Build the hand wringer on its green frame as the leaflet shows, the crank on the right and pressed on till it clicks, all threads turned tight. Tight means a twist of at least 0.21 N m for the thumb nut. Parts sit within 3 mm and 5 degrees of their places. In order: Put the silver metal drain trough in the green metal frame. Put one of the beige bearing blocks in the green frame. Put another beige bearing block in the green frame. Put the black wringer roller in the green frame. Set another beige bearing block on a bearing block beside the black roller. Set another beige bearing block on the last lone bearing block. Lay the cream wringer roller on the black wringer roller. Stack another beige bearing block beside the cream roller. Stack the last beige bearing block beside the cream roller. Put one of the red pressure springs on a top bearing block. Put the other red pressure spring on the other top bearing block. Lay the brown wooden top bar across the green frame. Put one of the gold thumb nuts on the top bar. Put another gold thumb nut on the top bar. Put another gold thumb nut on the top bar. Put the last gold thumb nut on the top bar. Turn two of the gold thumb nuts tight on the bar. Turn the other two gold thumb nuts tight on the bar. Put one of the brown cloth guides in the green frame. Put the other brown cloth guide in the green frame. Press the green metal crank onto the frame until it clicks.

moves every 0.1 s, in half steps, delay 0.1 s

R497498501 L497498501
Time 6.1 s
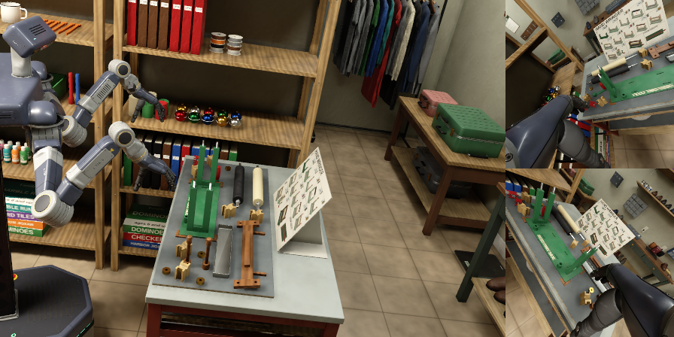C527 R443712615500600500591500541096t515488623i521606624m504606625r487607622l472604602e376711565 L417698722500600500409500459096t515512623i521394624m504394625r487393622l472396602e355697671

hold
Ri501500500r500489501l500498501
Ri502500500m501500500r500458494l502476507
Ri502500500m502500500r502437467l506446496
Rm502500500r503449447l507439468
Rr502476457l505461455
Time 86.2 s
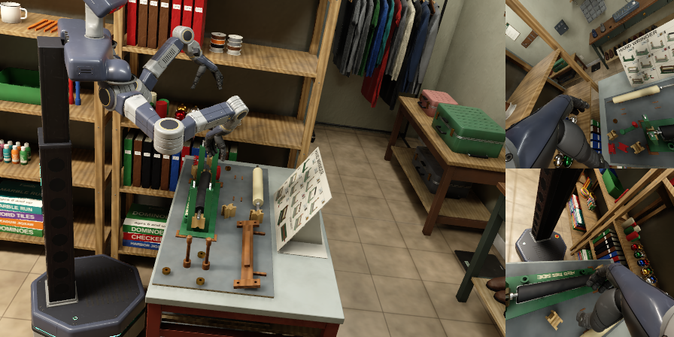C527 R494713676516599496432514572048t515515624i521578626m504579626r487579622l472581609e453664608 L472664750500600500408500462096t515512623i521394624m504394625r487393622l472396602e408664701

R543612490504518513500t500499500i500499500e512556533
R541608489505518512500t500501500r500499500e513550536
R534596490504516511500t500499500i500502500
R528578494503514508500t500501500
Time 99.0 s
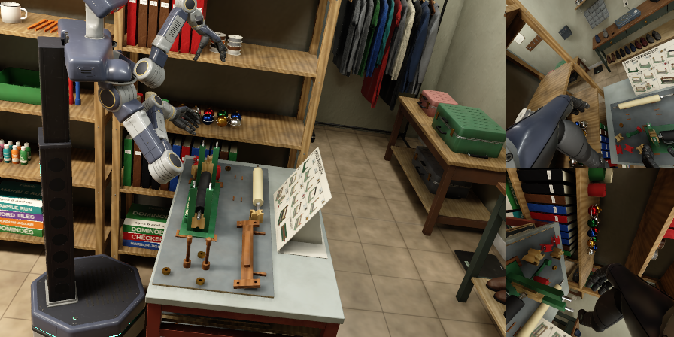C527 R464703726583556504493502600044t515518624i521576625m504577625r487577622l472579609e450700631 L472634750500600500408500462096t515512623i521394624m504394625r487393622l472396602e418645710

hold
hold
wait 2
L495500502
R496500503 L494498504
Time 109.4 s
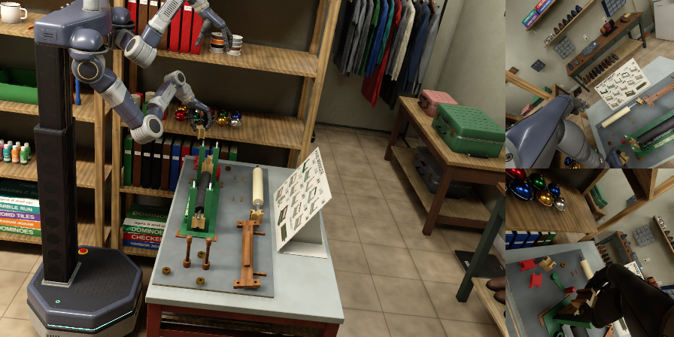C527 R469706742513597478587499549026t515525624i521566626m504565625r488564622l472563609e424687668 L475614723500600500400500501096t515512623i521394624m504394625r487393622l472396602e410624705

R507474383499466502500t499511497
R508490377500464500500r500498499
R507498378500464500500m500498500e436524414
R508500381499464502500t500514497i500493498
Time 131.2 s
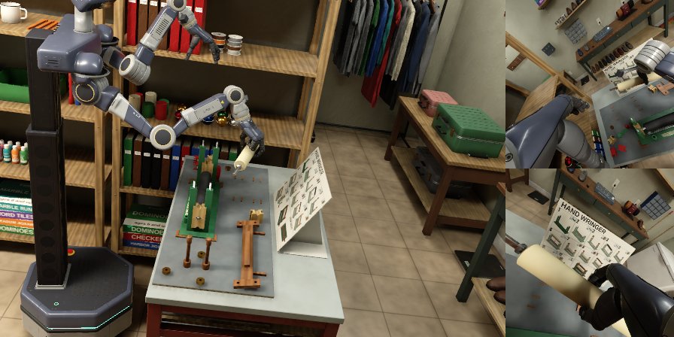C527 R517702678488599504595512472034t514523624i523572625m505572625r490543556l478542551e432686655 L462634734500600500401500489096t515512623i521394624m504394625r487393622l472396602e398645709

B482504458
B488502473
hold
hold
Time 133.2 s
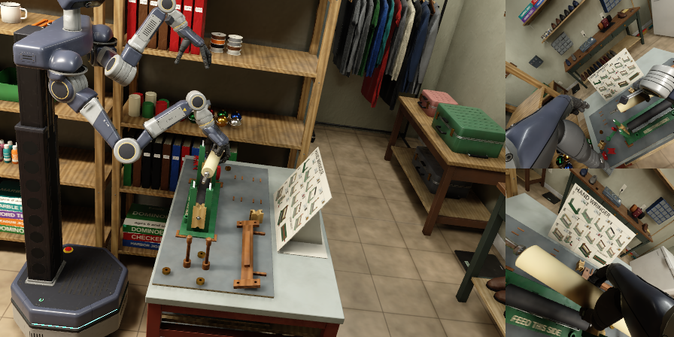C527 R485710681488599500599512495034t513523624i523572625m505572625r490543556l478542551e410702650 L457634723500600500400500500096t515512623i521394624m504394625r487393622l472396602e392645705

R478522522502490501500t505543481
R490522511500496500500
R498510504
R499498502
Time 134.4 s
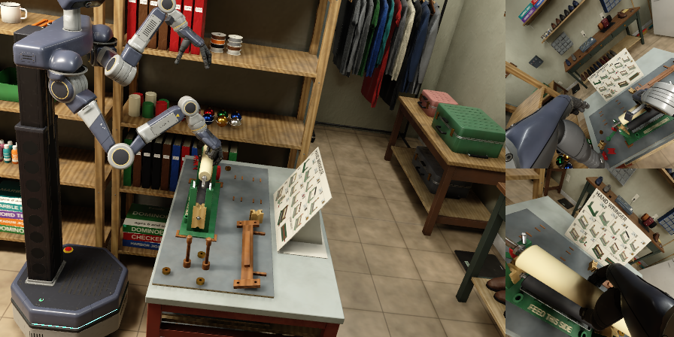C527 R482718683488599500599512500034t513523624i523572625m505572625r490543556l478542551e404707651 L457634722500600500400500500096t515512623i521394624m504394625r487393622l472396602e392645705

R497546501
R497556501e477518497
R496562503500502500500e475518496
R496552503
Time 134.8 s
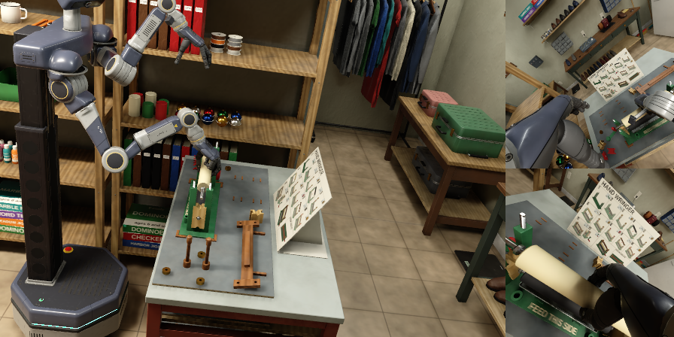C527 R482731683488599500599512500034t513523624i523572625m505572625r490543556l478542551e399712651 L457634722500600500400500500096t515512623i521394624m504394625r487393622l472396602e392645705

R497536501
R497522501
R496514503
R496504503
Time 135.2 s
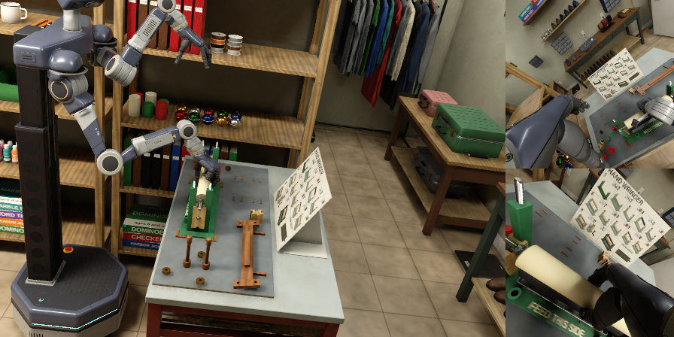C527 R482741683487599500599513499034t513523624i523572625m505572625r490543556l478542551e396714652 L457634723500600500400500500096t515512623i521394624m504394625r487393622l472396602e392645705

hold
hold
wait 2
R499498502t502523493i499487497m500487496
Rt501500500i500499500m500499500
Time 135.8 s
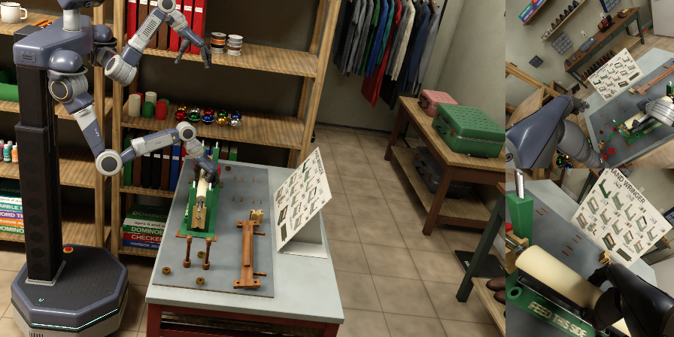C527 R482742683488599500599512499035t513522624i523572625m505572625r490543556l478542551e395714652 L457634723500600500400500500096t515512623i521394624m504394625r487393622l472396602e392645705

R496496503t500499500i500502500m500501500
Rt500498500i500503500m500503500
Rt500498500i500503500m500503500
Rt500492500i500507500m500507500r500499502l500499501
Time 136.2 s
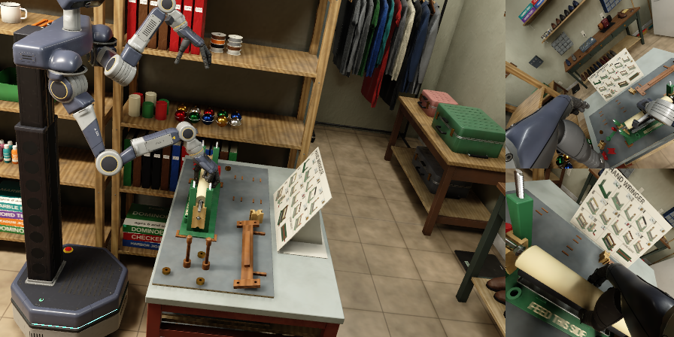C527 R482741683488599500599512499041t513519624i523575625m505576626r490543556l478542551e395714652 L457634723500600500400500500096t515512623i521394624m504394625r487393622l472396602e392645705

Rt501487500i500511500m501511500r500500504l501498505
Rt501491500i500508500m501507500r500499504l500499504
Rt501496500i501502500m501502500l501498504
Rt501501500r500497504l500499504
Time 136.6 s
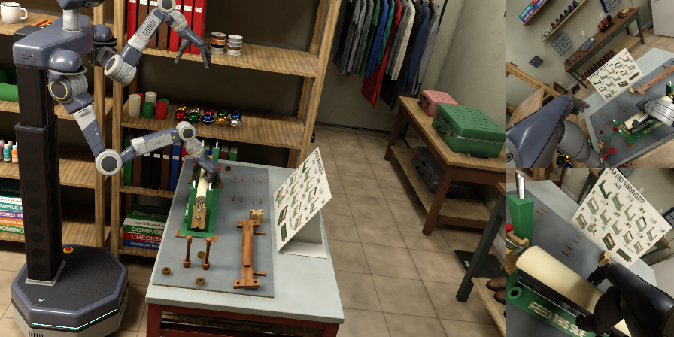C527 R482741683488599500599512499061t514509624i523585626m506584626r490542560l478540555e396714652 L457634723500600500400500500096t515512623i521394624m504394625r487393622l472396602e392645705

R499488502r500498504l501499504
R502466501r500499504
R504446502r500500502
R505432503r500500502l500500501
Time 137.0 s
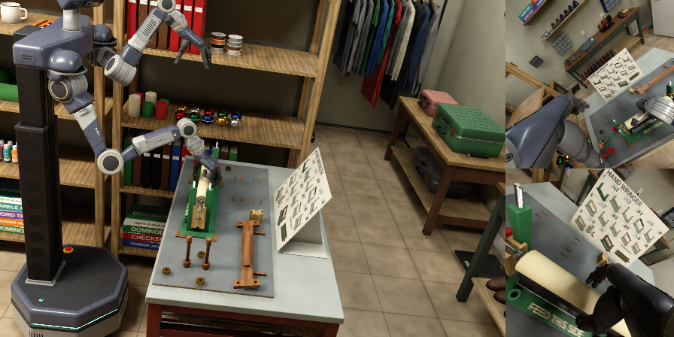C527 R483735683488599500599512499058t515510624i524583626m506583626r490540565l479539559e398712652 L457634723500600500400500500096t515512623i521394624m504394625r487393622l472396602e392645705

R504418502
R501406503
R499404502
R499408502
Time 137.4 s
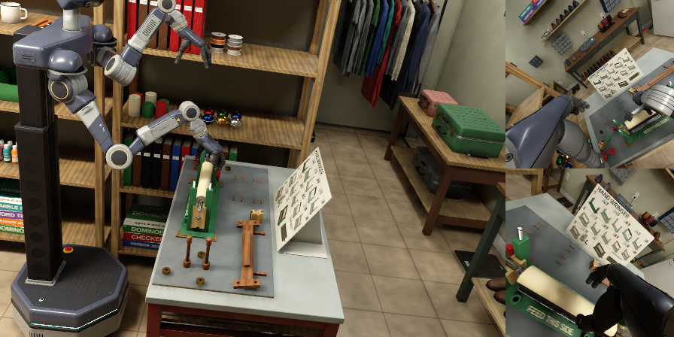C527 R484713683488599500599512499058t515510624i524583626m506583626r490540566l479539560e407704651 L457634723500600500400500500096t515512623i521394624m504394625r487393622l472396602e392645705

R498424504e538458495
R496444503
R497468501
R499486502
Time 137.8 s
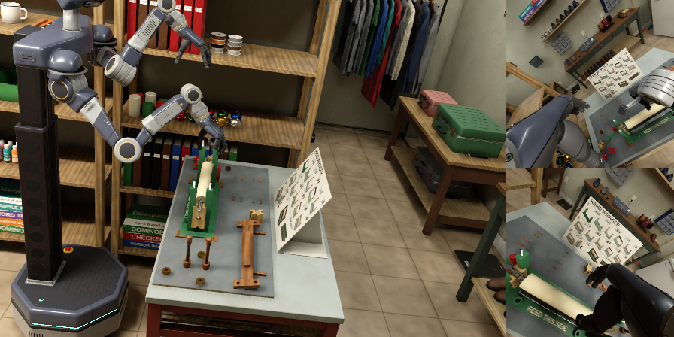C527 R484703683488599500599512499058t515510624i524583626m506583626r490540566l479539560e413698651 L457634723500600500400500500096t515512623i521394624m504394625r487393622l472396602e392645705

R499496502
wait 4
Rt500498501i499504501m500501500r500500501
Rt500491501i499511501m500507500r500498512l501499504
Rt500483500i498518500m499515501r498512541l501501526
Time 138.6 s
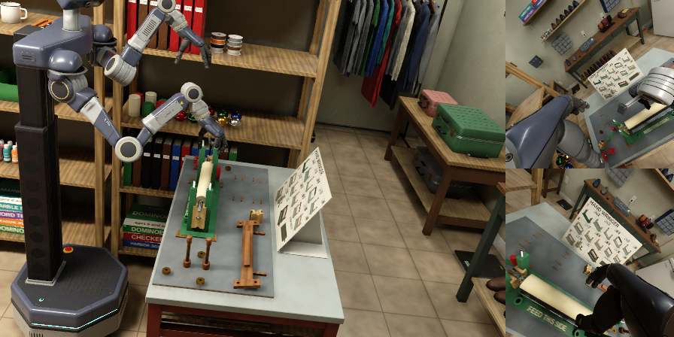C527 R484703683488599500599512499061t515509625i524586626m506584626r490540567l479539560e413698651 L457634723500600500400500500096t515512623i521394624m504394625r487393622l472396602e392645705

Rt500481498i498516498m498520500r497539553l497524546
Ri498511497m498516499r496565540l492559539
Rr499549516l492560517
Rr501525501l496541496
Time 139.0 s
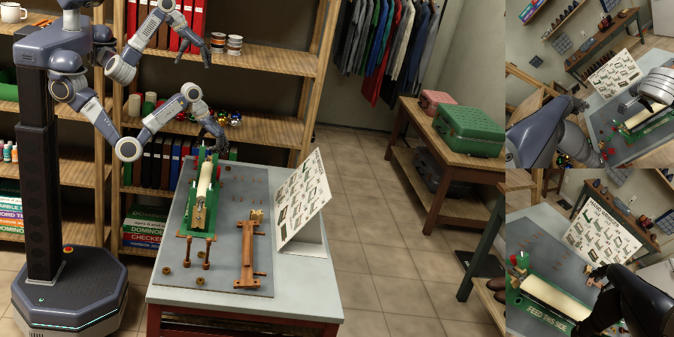C527 R484703683488599500599512499096t515489623i521604624m504605626r487588624l474577610e413698651 L457634723500600500400500500096t515512623i521394624m504394625r487393622l472396602e392645705

Ri500501500r501512498l500514495
Rl501506497
Rl500503498 B500500504
B501500515
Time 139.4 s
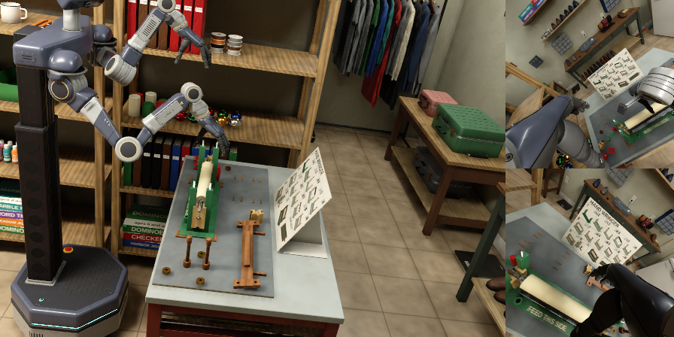C527 R484703683488599500599512499096t515488623i521606624m504606625r488606622l472603603e414698651 L457634723500600500400500500096t515512623i521394624m504394625r487393622l472396602e392645705

B503500531
B505500546
B506500557
B506500564
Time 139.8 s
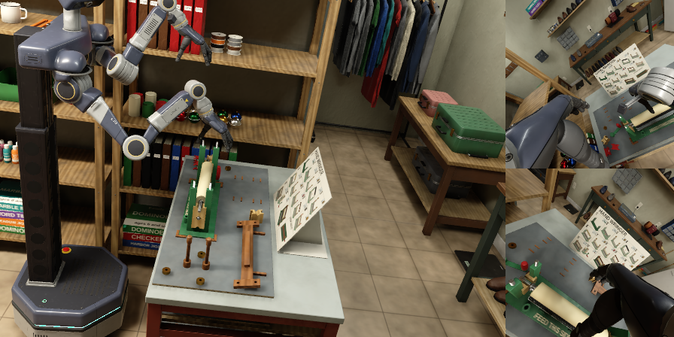C527 R488703700488599499599512510096t515488623i521606624m504606625r488607622l472601604e424697662 L457634736500600500401500489096t515512623i521394624m504394625r487393622l472396602e395645713

B506500567
B506499565
B505499558
B504500548
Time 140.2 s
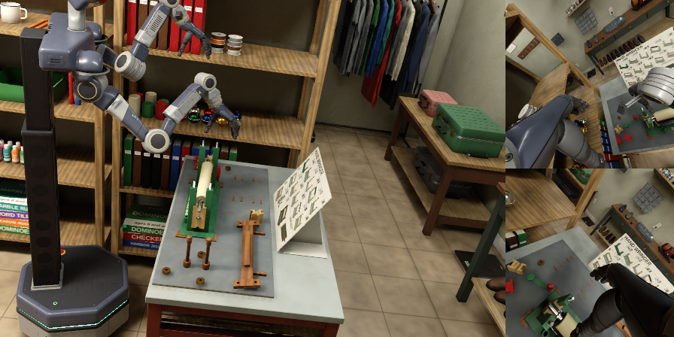C527 R492703731488599496595512530096t515488623i521606624m504606625r488607622l472601604e436698680 L454634760500600500405500469096t515512623i521394624m504394625r487393622l472396602e398645724

B504500534
B502500518
hold
hold
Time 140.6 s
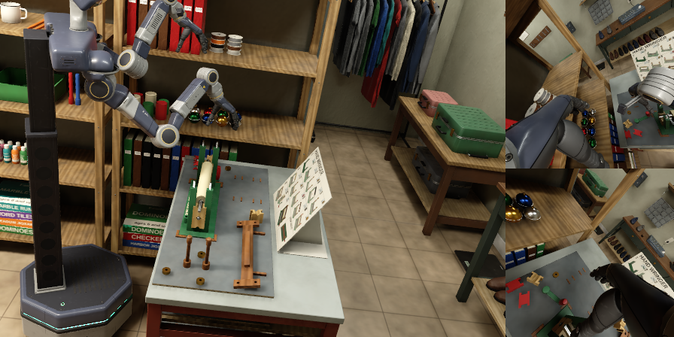C527 R491703745489599495592512538096t515488623i521606624m504606625r488607622l472601604e439698687 L451634771500600500408500461096t515512623i521394624m504394625r487393622l472396602e398645729

hold
hold
hold
hold
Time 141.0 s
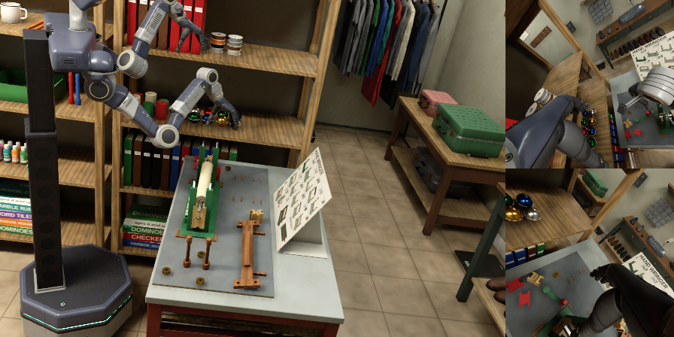C527 R491703744489599495592512538096t515488623i521606624m504606625r488607622l472601604e439698687 L451634770500600500408500461096t515512623i521394624m504394625r487393622l472396602e398645728

hold
hold
hold
hold
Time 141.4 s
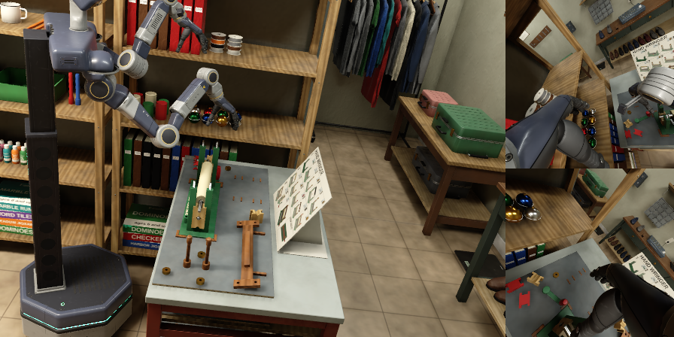C527 R491703744489599495592512538096t515488623i521606624m504606625r488607622l472601604e439698687 L451634770500600500408500461096t515512623i521394624m504394625r487393622l472396602e398645728

R495516515t500513501i500487501m500491500r500492500l500492504
R491536531501498498500t500516501i500484501m500488500r500488500l500489505
R488558546503496495500t500514500i500486500m500488500r500489500l500489504
R485574557504496493500t500512500i500488500m500488500r500489500l500489502
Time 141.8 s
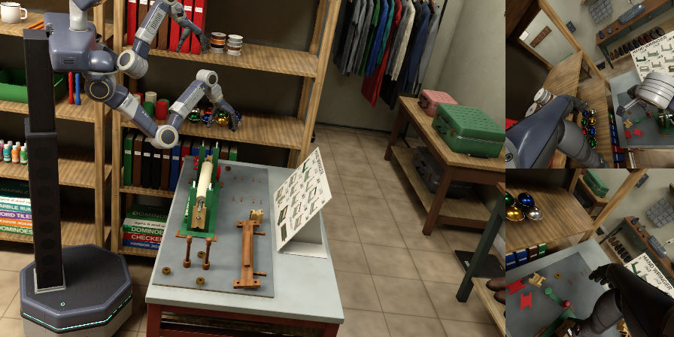C527 R490710750490599496591510539075t515503624i521590625m504595625r488596622l472591609e436701688 L451634770500600500408500461096t515512623i521394624m504394625r487393622l472396602e398645729

R481586569502496492500t500514500i500487500m500488500r500489500l500488501
R480594575502496492500t500513500i500487500m500488500r500489500l500490500
R480596575504496493500t500504500i500495500m500488500r500489500l500496500
R481594573504496493500t500502500i500496500m500495500r500490500l500498500
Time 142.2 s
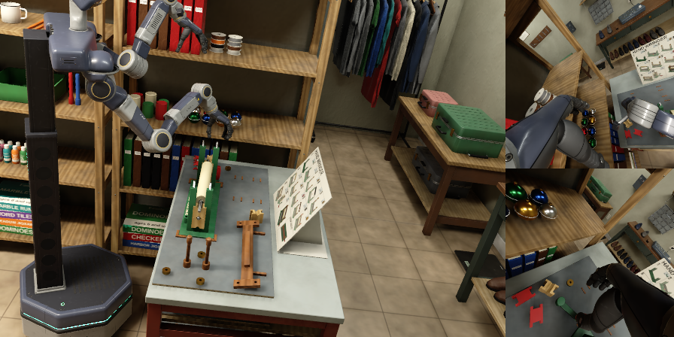C527 R487728764495600497591506542049t515516624i521577625m504582625r488584622l472578609e429707693 L451634770500600500408500461096t515512623i521394624m504394625r487393622l472396602e398645728

R485584566504496493500t500502500m500495500r500495500
R486570555505496494500m500497500r500497500
R488550541t500503500i500498500m500498500
R491534527502498496500t501512498i500493499m500496499
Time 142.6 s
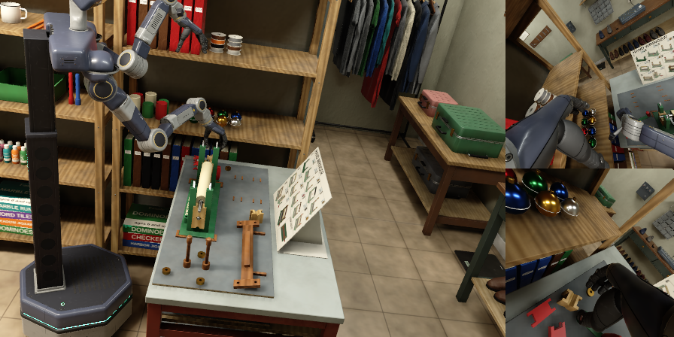C527 R484746778499600499589501545043t515518624i521575625m504576625r488577622l472578610e425708698 L451634770500600500408500461096t515512623i521394624m504394625r487393622l472396602e398645728

R496516513t500503500i500498500m500499500
Rt500498500i500502500
hold
Rm500501500
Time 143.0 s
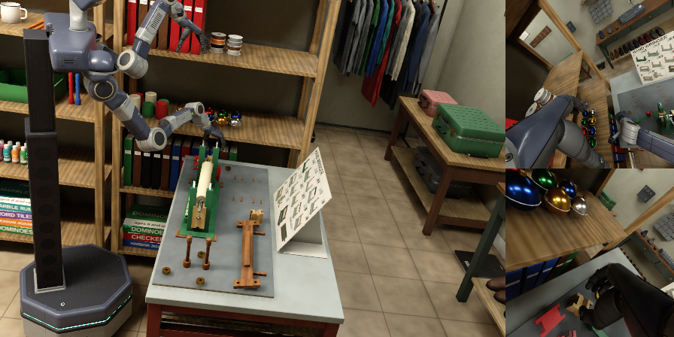C527 R484750781500600500589500546038t515521624i521573625m504574625r488576622l472578610e425708698 L451634770500600500408500461096t515512623i521394624m504394625r487393622l472396602e398645728

hold
hold
hold
R498514499e505498498
R498530499
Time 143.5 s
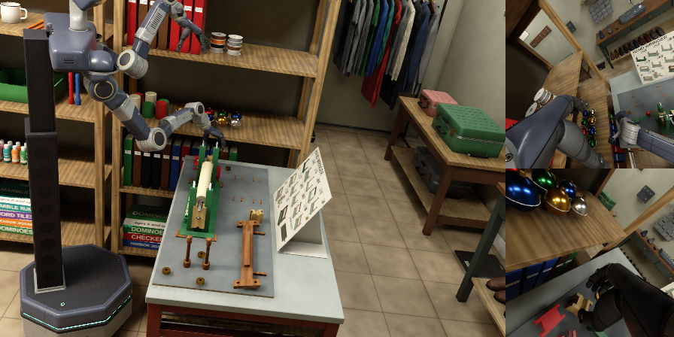C527 R484751781500600500589500546041t515519624i521575625m504575625r488576622l472578610e425708698 L451634770500600500408500461096t515512623i521394624m504394625r487393622l472396602e398645729

R499540497
R498542499
R497536501
R497526501t500504500i500497500m500496500r500495500l500497500
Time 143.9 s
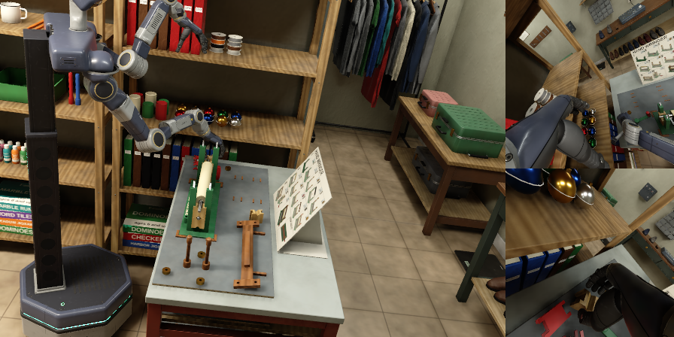C527 R484760780500600500589500545041t515519624i521575625m504575625r488576622l472578610e424710698 L451634770500600500408500461096t515512623i521394624m504394625r487393622l472396602e398645729

R498512499i500491500m500490500r500494500l500490500
R496502498t500504500i500496500m500495500r500494500
Rt500503500i500496500m500495500r500494500l500496500
Rt500503500i500497500l500498500
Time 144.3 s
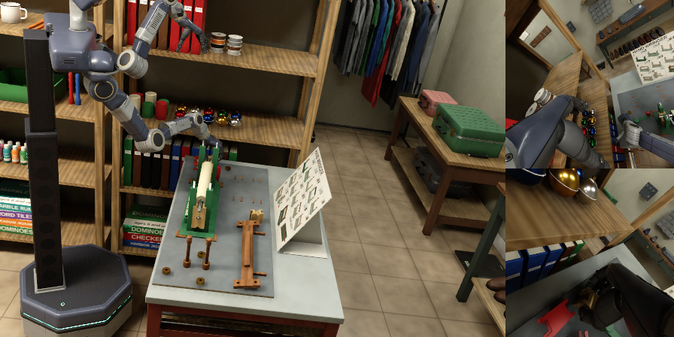C527 R484762780500600500589500545030t515523624i521569625m504568625r488569622l472569610e423710698 L451634770500600500408500461096t515512623i521394624m504394625r487393622l472396602e398645729

Rt500503500m500497500
Rt500499500i500501500m499500500r500496500l500497500
Rt500507498i500498499m500498499l500496500
Rt501515496i500494498m500497498
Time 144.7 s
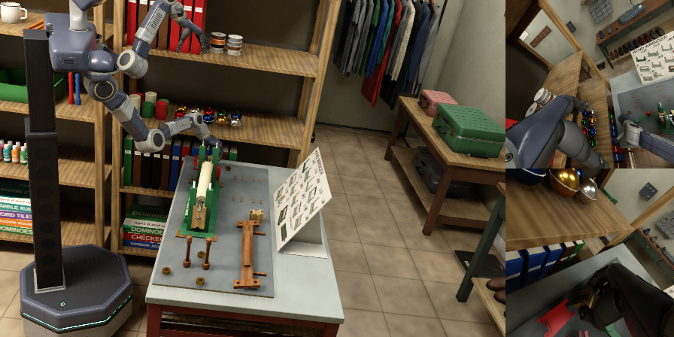C527 R484762780500600500589500545028t515524624i521567625m504567625r488565622l472566610e423710698 L451634770500600500408500461096t515512623i521394624m504394625r487393622l472396602e398645729

Rt501519495i500490497m501495498r500496499
R497496501r500495498
R499476502m500495499
R500454500i499490498
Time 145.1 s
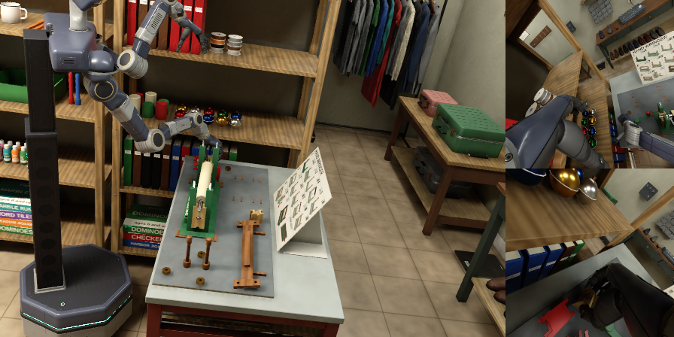C527 R484760780500600500589500546025t516526624i521567625m504566625r487563622l472564610e424710698 L451634770500600500408500461096t515512623i521394624m504394625r487393622l472396602e398645729

R498440499r500497499
R498432499
R497422496500498500500
R497418487500492500500
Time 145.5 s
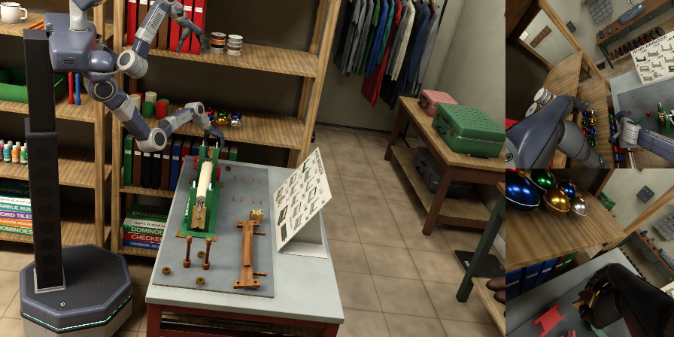C527 R484745780500600500589500546025t516526624i521566625m504565625r487563622l472564610e426708698 L451634770500600500408500461096t515512623i521394624m504394625r487393622l472396602e398645729

R496424464500480500500e517494471
R492434440500466500500
R491438419499454502500
R490436408499446502500
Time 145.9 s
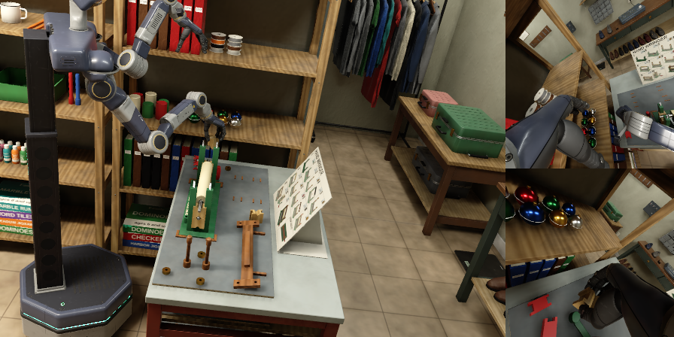C527 R483727765500600500572500570025t516526624i521566625m504565625r487563622l472564610e428709688 L451634770500600500408500461096t515512623i521394624m504394625r487393622l472396602e398645728

R490434403500442500500
R490434403500442500500
R489434405499442502500
R491434406499442502500
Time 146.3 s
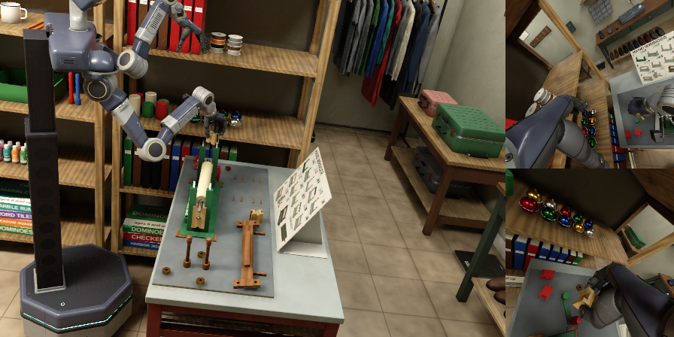C527 R481713744500600501535499594025t516526624i521566625m504565625r487563622l472564610e430708675 L451634770500600500408500461096t515512623i521394624m504394625r487393622l472396602e398645729

R491440415499448502500t499517495r501497499
R490450426499454502500
R492466445499466502500
R495484462499476502500
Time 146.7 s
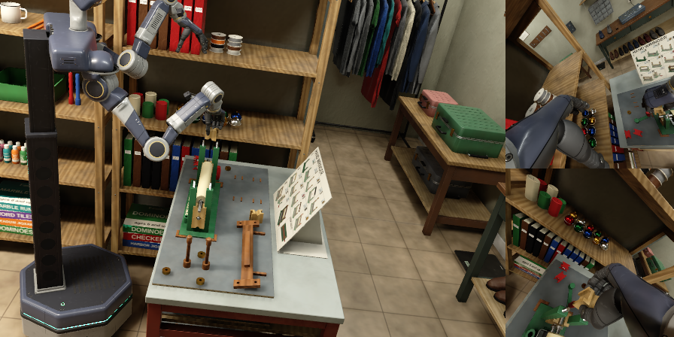C527 R480704730500600501507499600025t516526624i521566625m504565625r488563622l472564610e435702668 L451634770500600500408500461096t515512623i521394624m504394625r487393622l472396602e398645729

R496510480499486502500
R496530494
R496536498
R497530501e488510492
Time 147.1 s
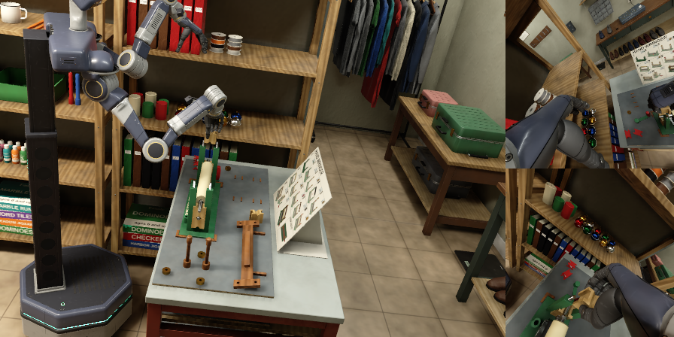C527 R480709727499600500501500600025t516526624i521566625m504565625r488563622l472564610e433704667 L451634770500600500408500461096t515512623i521394624m504394625r487393622l472396602e398645729

R497518501
hold
hold
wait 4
R497498501501498498500
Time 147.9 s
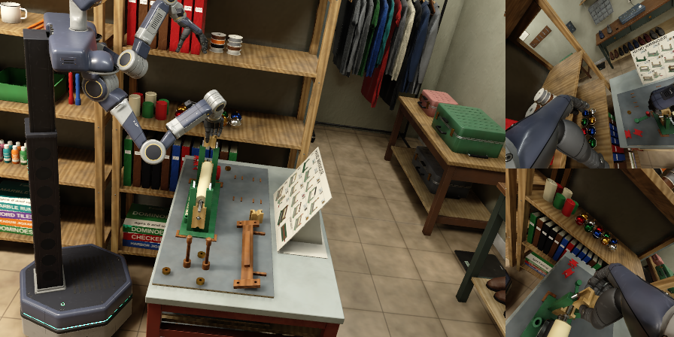C527 R480712727499600500501500600025t516526624i521566625m504565625r488563622l472564610e432705666 L451634770500600500408500461096t515512623i521394624m504394625r487393622l472396602e398645729

R496498503501496498500
R496500503500496500500
R497500501497496501500
R497500501498496499500t498517496i500490497r500498499
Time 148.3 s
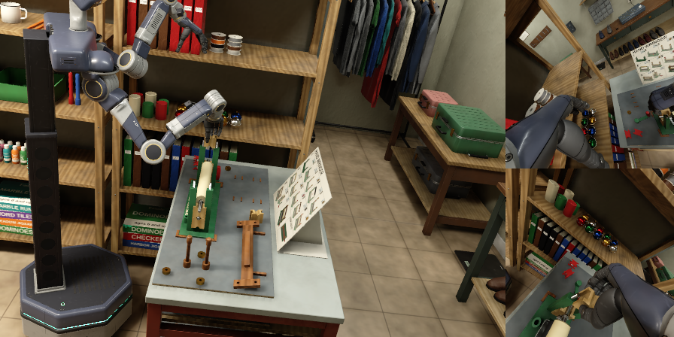C527 R480712727500600500498500600025t516526624i521566625m504565625r488563622l472564610e432704666 L451634770500600500408500461096t515512623i521394624m504394625r487393622l472396602e398645729

R498500504500496500500
R496500503500494500500
R497498501500494500500
R497498501500496500500
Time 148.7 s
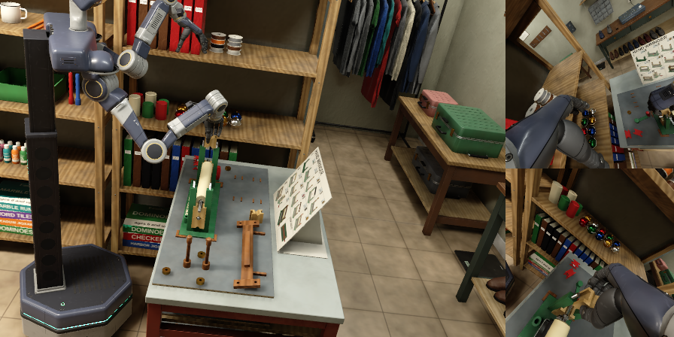C527 R480712727500600500494500600025t514526624i521566625m504565625r487564622l472564610e433704666 L451634770500600500408500461096t515512623i521394624m504394625r487393622l472396602e398645729

R496498503500496500500
R496500503500496500500
R497500501500496500500t500516496i500492498
R497500501500496500500
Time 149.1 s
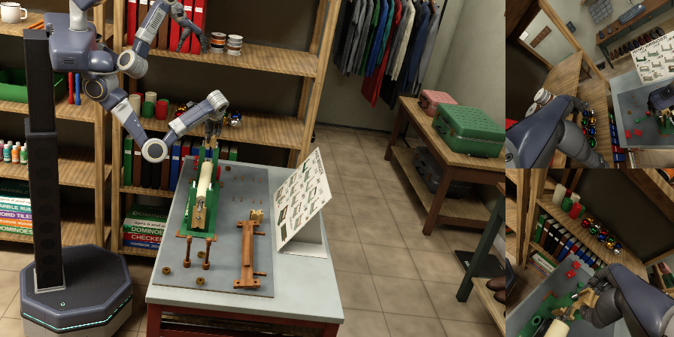C527 R480712727499600500491500600025t514526624i521566625m504565625r487564622l472564610e433703666 L451634770500600500408500461096t515512623i521394624m504394625r487393622l472396602e398645729

R496504503500496500500
R496506503
R497508501t501516496
R497506501m500496499r500498500
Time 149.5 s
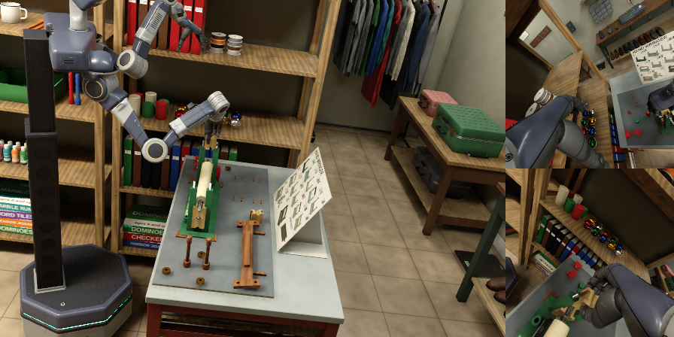C527 R480714727499600500489500599025t514526624i521566625m504565625r487564621l472564610e433704667 L451634770500600500408500461096t515512623i521394624m504394625r487393622l472396602e398645729

hold
hold
hold
R497518501t500515496r501497499
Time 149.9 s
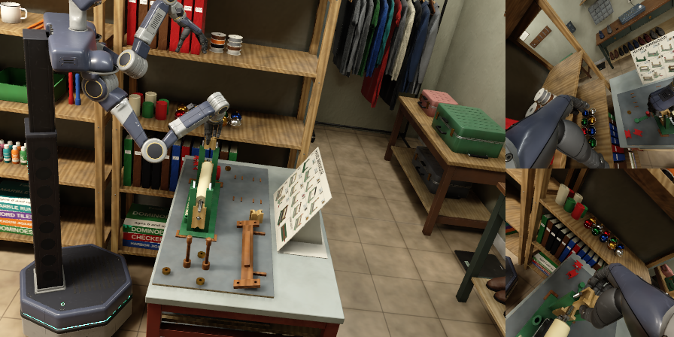C527 R480714727499600500489500599025t515526624i521566625m504565625r487564622l472564610e433704667 L451634770500600500408500461096t515512623i521394624m504394625r487393622l472396602e398645729

R497536501499500502500
R497548501
R497554501
R498548499
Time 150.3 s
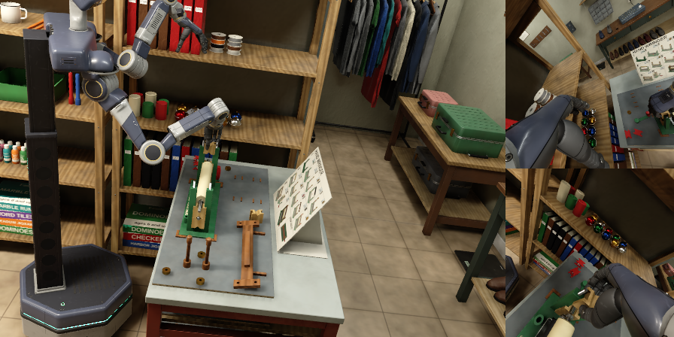C527 R480723727498600499489500599025t515526624i521566625m504565625r488564622l472564610e429708667 L451634770500600500408500461096t515512623i521394624m504394625r487393622l472396602e398645729

R498536499
R497524501
R497516501500502500500t499511497i500494498m500497499r500499500
R497508501t500504499i500498499m500499499
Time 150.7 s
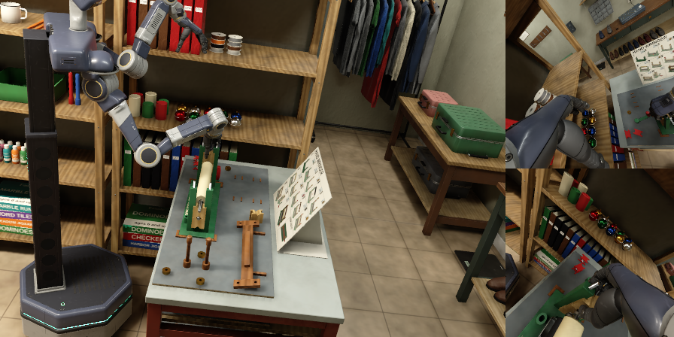C527 R480731727498600500490500599025t515526624i521566625m504565625r488564622l472564610e426710667 L451634770500600500408500461096t515512623i521394624m504394625r487393622l472396602e398645729

Rt500499500i500501500m500501500r500501500l500501500
Rt500498500i500502500m500502500r500502500l500503500
Rt500497500i500503500m500504500r500504500l500504500
Rt500496500i500504500m500505500r500505500l500505500
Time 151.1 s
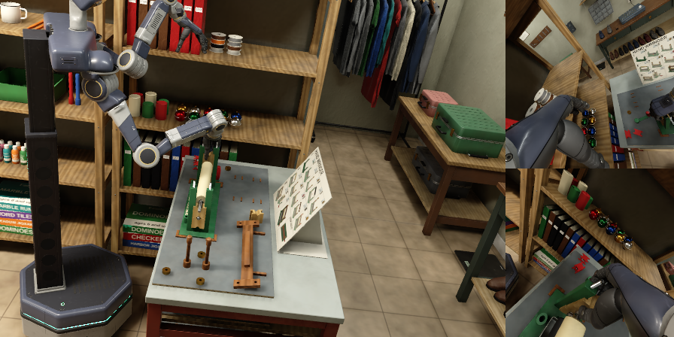C527 R480732727498600500490500600029t515523624i521568625m503567625r488566622l472566610e426710667 L451634770500600500408500461096t515512623i521394624m504394625r487393622l472396602e398645729

Rt500495500i500506500m500508500r500510500l500512500
hold
Rl501507499
hold
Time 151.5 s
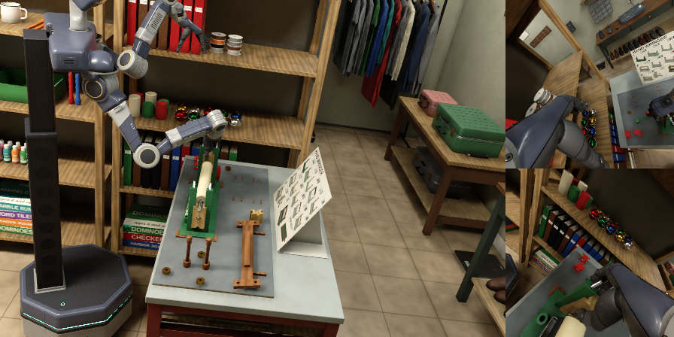C527 R480732727498600500490500600041t515519624i521574625m503575625r488575622l472578610e426710667 L451634770500600500408500461096t515512623i521394624m504394625r487393622l472396602e398645729

R497494501i500501500
R497476501
R499454502
R499436502
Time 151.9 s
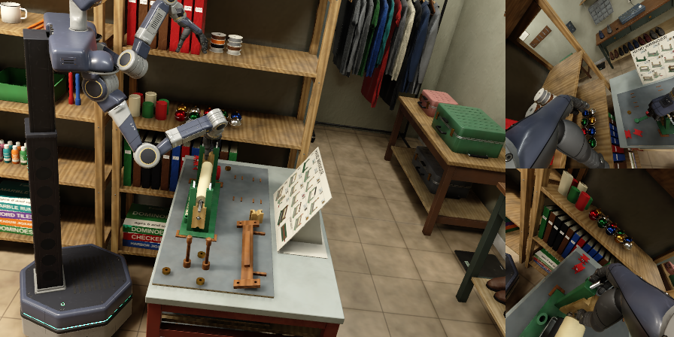C527 R480728727498600500490500600043t515518624i521575625m503576625r488576622l473578609e428708667 L451634770500600500408500461096t515512623i521394624m504394625r487393622l472396602e398645729

R497424501
R497420501
R499424502
R496438503e532466498
